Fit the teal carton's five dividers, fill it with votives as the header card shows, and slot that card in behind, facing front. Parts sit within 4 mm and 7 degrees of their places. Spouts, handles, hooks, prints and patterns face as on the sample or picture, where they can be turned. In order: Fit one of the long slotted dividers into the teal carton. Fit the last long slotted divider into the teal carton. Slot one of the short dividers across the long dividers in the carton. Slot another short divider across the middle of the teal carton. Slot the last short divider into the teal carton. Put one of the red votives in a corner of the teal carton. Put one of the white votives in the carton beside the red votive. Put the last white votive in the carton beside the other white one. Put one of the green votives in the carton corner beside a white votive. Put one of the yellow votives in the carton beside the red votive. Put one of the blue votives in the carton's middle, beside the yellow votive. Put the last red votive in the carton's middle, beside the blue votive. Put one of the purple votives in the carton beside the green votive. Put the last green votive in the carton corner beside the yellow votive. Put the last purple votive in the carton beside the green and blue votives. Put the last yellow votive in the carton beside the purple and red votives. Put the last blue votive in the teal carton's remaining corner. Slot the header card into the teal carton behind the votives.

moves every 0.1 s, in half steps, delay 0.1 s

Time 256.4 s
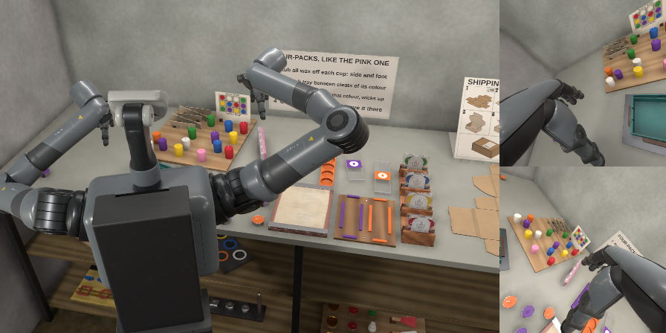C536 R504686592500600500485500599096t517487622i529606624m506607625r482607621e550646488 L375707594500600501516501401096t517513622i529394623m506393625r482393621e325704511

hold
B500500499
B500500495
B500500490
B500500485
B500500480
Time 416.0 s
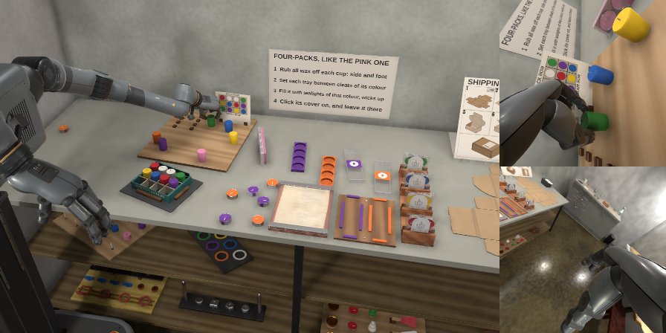C536 R418641408500600500598500479096t517487622i529606623m506607625r482607621e304601402 L453754702492586550405508470018t516479624i525432625m506456574r487460567e365680626

Lt501489497i499510497
Lt501488498i499511498m500500497r500500497
Lt502489498m500500497r500500497
L500496500m500500497r500500497
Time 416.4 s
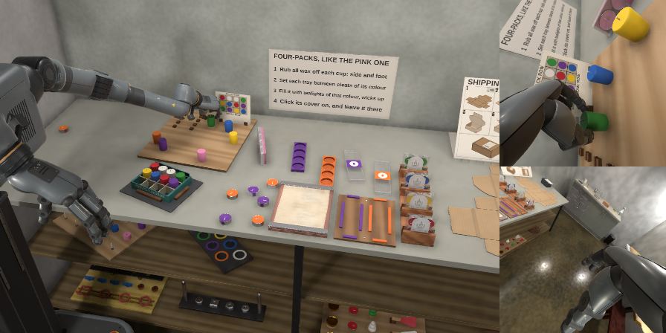C536 R418641408500600500598500479096t517487622i529606623m506607625r482607621e304601402 L453754702492586550405508470016t515477623i525433625m506456570r487460563e365680626

L497482499i499511497m500500497r500500497
L496464493
L489452467m500500497r500499497
L481448438500502500500
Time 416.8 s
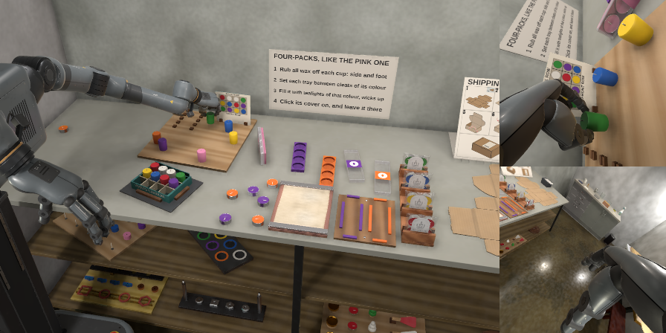C536 R418641408500600500598500479096t517487622i529606623m506607625r482607621e304601402 L453749701492586551405508470016t515477623i525433625m506456568r487460560e362678629

L475456414e425460533
L473470401500502500500m500499498r500499498
L470484396500502500500
L466490398500502500500
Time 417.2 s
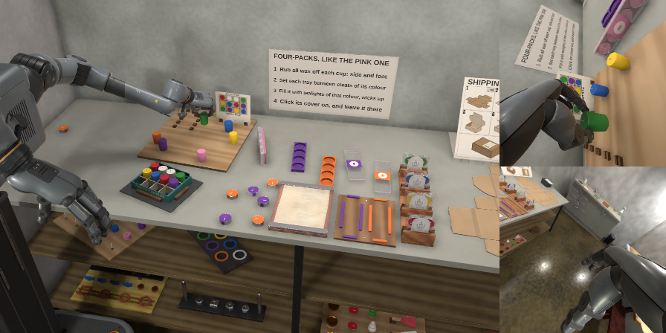C536 R418641408500600500598500479096t517487622i529606623m506607625r482607621e304601402 L447740679493585552404509472017t515477623i525433625m506455564r487458557e343670636

L460492399500502500500
L454492400500502500500e448494500
L449492403500502500500e452494498
L445494405500502500500e452496496
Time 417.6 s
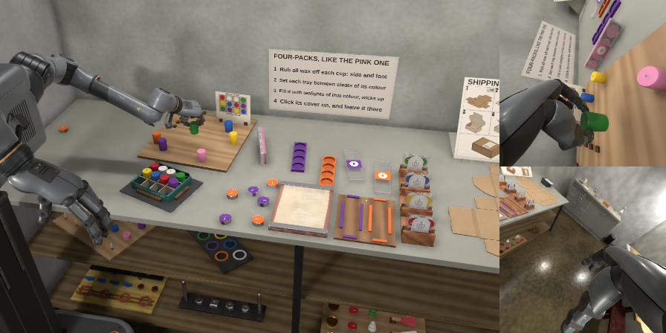C536 R418641408500600500598500479096t517487622i529606623m506607625r482607621e304601402 L439739660495585552404510474017t515477623i525433625m506455564r486458556e334669636

L443494406500502500500e453500493
L442496406e457502491
L440496407
L439494410500502500500t504490498m500500499r500499500
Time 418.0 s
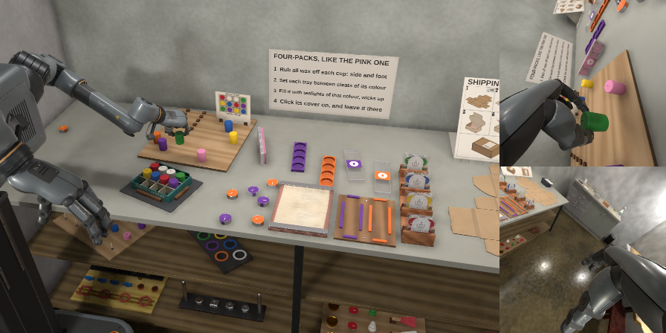C536 R418641408500600500598500479096t517487622i529606623m506607625r482607621e304601402 L426737640496585553404511476017t515477623i525433625m506455564r486458556e324669634

L436496409e464504487
L434494410500502500500e468502487
L435494412e470506486
L435496415501502502500e474510484
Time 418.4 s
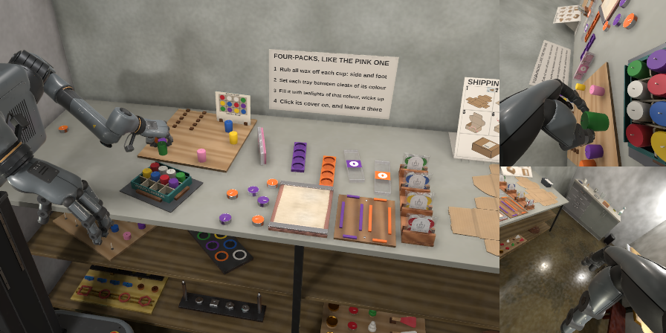C536 R418641408500600500598500479096t517487622i529606623m506607625r482607621e304601402 L411735618497585553403511477017t517478623i525433625m506455563r486457556e314670631

L435502416501502502500e477514483
L439508419e481520481
L450518431500502500500e488524481
L464526449e493524483
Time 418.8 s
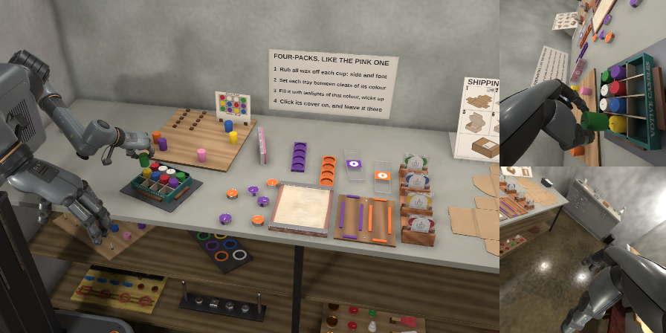C536 R418641408500600500598500479096t517487622i529606623m506607625r482607621e304601402 L399736603498584554403511478017t517478623i525433625m506455563r486457556e310672628

L478528471t501489498i499510497
L489524488
L498514496
hold
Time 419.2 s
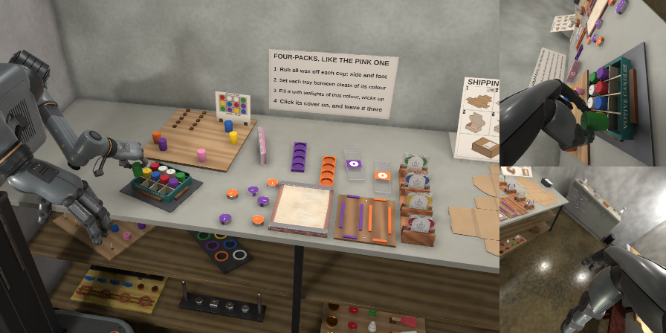C536 R418641408500600500598500479096t517487622i529606623m506607625r482607621e304601402 L395742597498584554403511479017t516478623i525433625m506455563r486457556e309677625

L500500500
hold
L500502500
L501512502498500501500
L501524502496500500500
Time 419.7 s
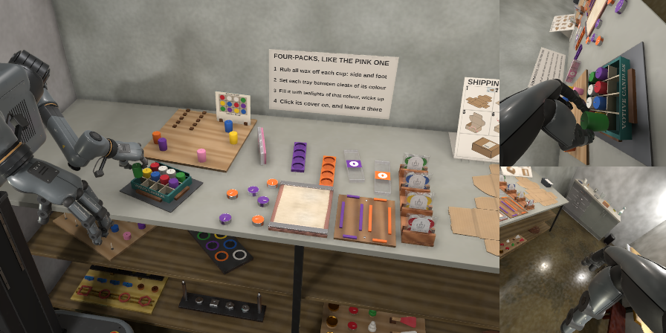C536 R418641408500600500598500479096t517487622i529606623m506607625r482607621e304601402 L395743597498585553403511479017t516478623i525433625m506455563r486457556e309677625

L501532502
L498534501
L500532500
L500528500
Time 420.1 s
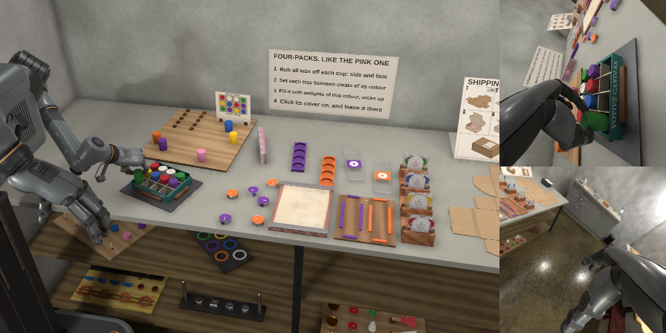C536 R418641408500600500598500479096t517487622i529606623m506607625r482607621e304601402 L395749598498585552403511478017t516478623i525433625m506455563r486457556e309678624

L500522500
L500518500e507504501
L499510498
hold
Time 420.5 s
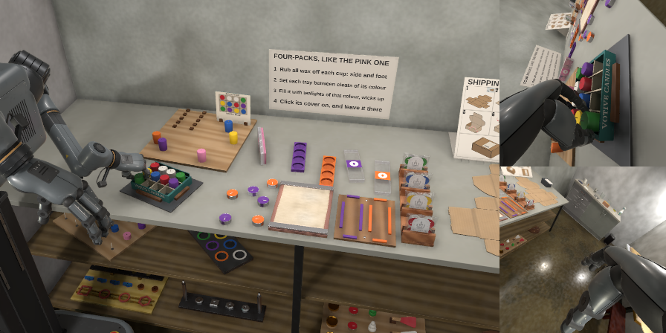C536 R418641408500600500598500479096t517487622i529606623m506607625r482607621e304601402 L395754597498585552403511479017t516478623i525433625m506455563r486457556e311680623

L500500500
hold
Lt502491499i499508498
Lt501497500i500503500
L500500500t500501500i500499500
L500502500t500501500i500499500
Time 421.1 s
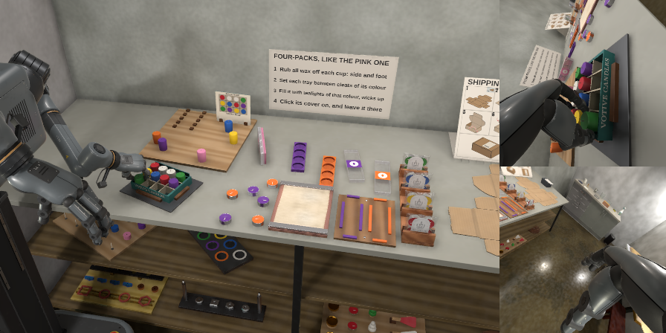C536 R418641408500600500598500479096t517487622i529606623m506607625r482607621e304601402 L395754597498585552403511478018t516478624i525432625m506455563r486457556e311681623

Lt500502500i500498500
Lt500502500i500498500
L500496500t500504500i500496500
L500482500t500502500i500496500m500501503r500501502
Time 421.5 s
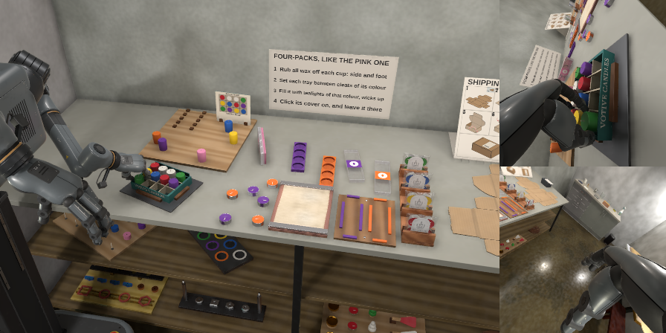C536 R418641408500600500598500479096t517487622i529606623m506607625r482607621e304601402 L395754597498585552403511478021t516480624i526430625m506455563r486457556e311681623

L502468504t501500500m500501507r500501505
L508460519497496499500m500502507r500501505
L517460536496492500500t501500500i500498500m500500507r500501505
L532470560495486498500t500501500m500500505r500501505
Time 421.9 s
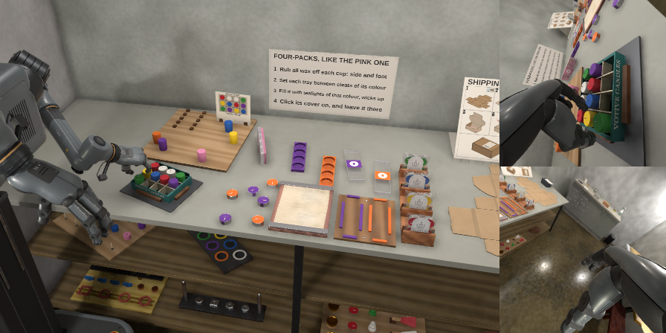C536 R418641408500600500598500479096t517487622i529606623m506607625r482607621e304601402 L396747600497586551403511476023t516481624i526426625m506457570r487458561e310678624

L543482581492482497500t500501500r500501504e508482516
L547492593492478497500m500500502r500501503e512488514
L546496596491478496500e512492510
L542498596491476496500e510498506
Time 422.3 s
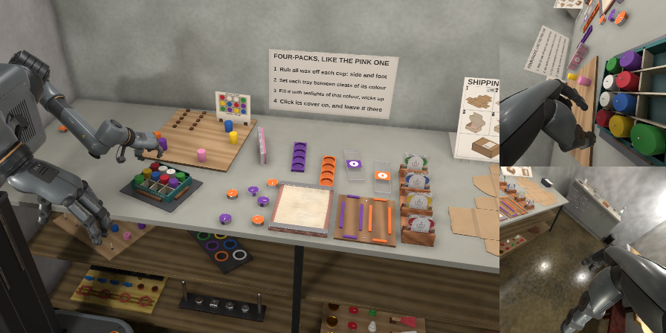C536 R418641408500600500598500479096t517487622i529606623m506607625r482607621e304601402 L406744620491590543409510461025t517482624i526425625m506457574r487460566e311673628

L532498599489474497500e509500504
L521498600488472495500e504498503
L509498599488472495500e501498502
L495500593488470495500e495498498
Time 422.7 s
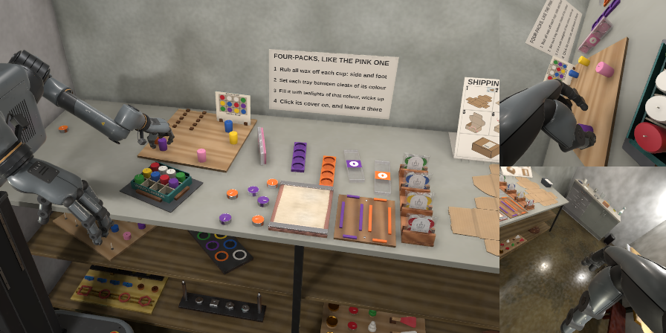C536 R418641408500600500598500479096t517487622i529606623m506607625r482607621e304601402 L411744638487593534417509444025t517482624i526425625m506457575r487460566e313673629

L484502585488470495500
L480506569491476496500
L482510552492482497500
L490514532495488498500
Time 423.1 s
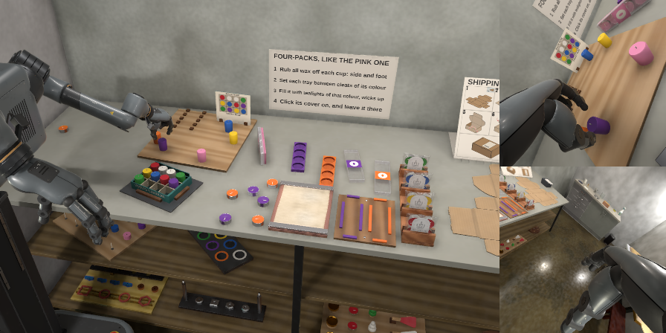C536 R418641408500600500598500479096t517487622i529606623m506607625r482607621e304601402 L407745656484596522431505428025t517482624i526425625m506457575r487460566e311673628

L495516516
L498510505
hold
hold
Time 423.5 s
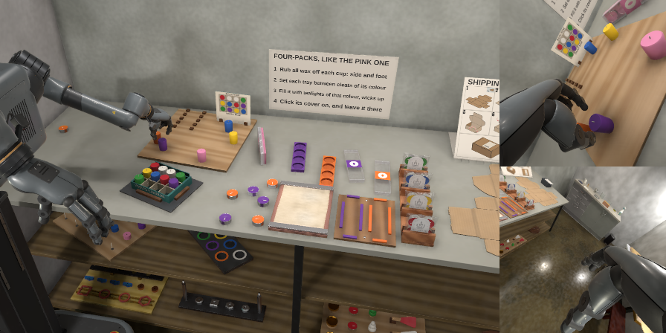C536 R418641408500600500598500479096t517487622i529606623m506607625r482607621e304601402 L407747658484597520433504426025t517482624i526425625m506457575r487460566e311674627

L500500500500498500500
hold
hold
L501510502503502501500
L502520504
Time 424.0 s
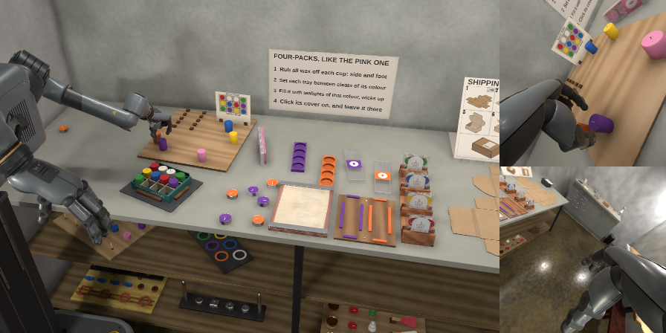C536 R418641408500600500598500479096t517487622i529606623m506607625r482607621e304601402 L407747658484597520433504425025t517482624i526425625m506457575r487460566e311675627

L501526502
L500524500t500497500i499505500
L498522501t500495500i499507500e504504500
L500516500t500495500i499507499
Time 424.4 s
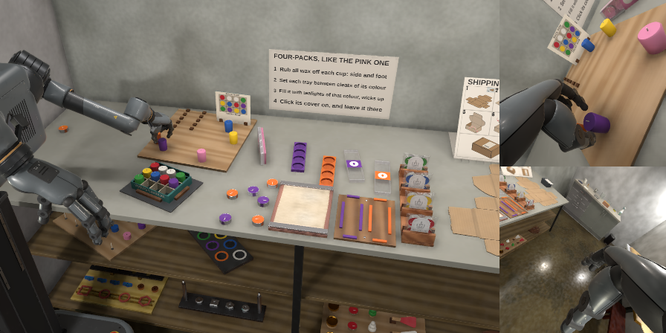C536 R418641408500600500598500479096t517487622i529606623m506607625r482607621e304601402 L407753659483596521433505426023t517481624i526427626m506457575r487460566e313677626

Lt500495500i499507499
Lt501500500i500503500
Lt501496499i500506499
Lt501492498i499509497m500500497r500500497
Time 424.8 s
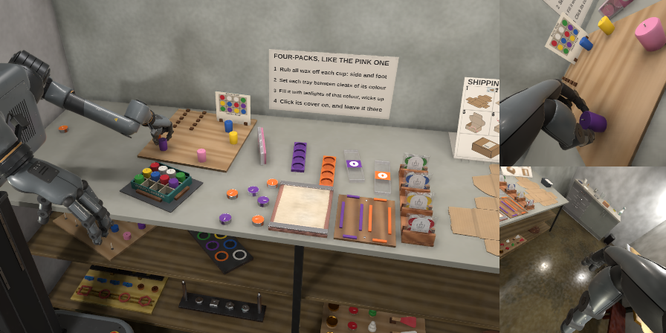C536 R418641408500600500598500479096t517487622i529606623m506607625r482607621e304601402 L407754659484596522433505426018t516478624i525432625m506457575r487460566e313677626

Lt501489498i499511497
Lt501489498m500500497r500500497
L500500500t502488498m500500497r500500497
Lm500500497r500500497
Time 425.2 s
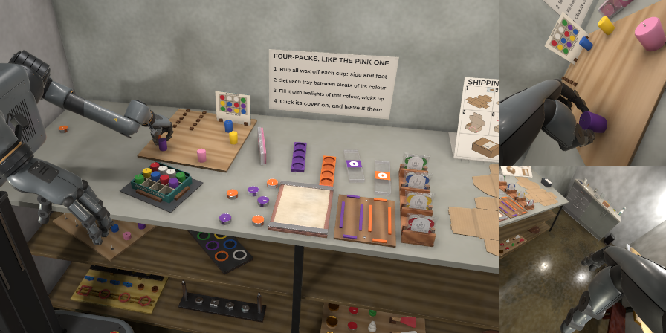C536 R418641408500600500598500479096t517487622i529606623m506607625r482607621e304601402 L407754659483596521433505426016t516478623i525434625m506457572r487460563e313677626

L500498500t502489498m500500497r500500497
L500484500
L497466495500502500500m500500497r500499497
L490448476500504500500
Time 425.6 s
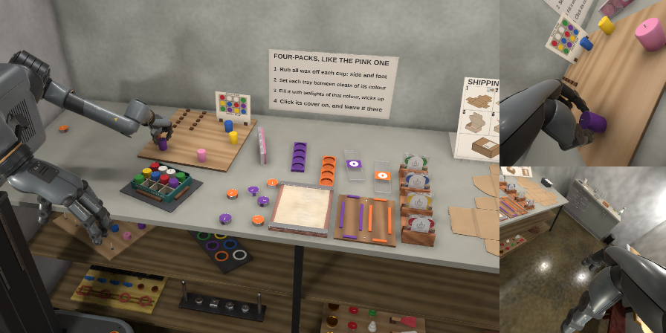C536 R418641408500600500598500479096t517487622i529606623m506607625r482607621e304601402 L407752659483596522433505426016t516477623i525433625m506456568r487460560e312676627

L478440455500508500500
L471448432499512498500m500499498r500499499e454466495
L466466414499516498500e454468490
L472478404498516501500
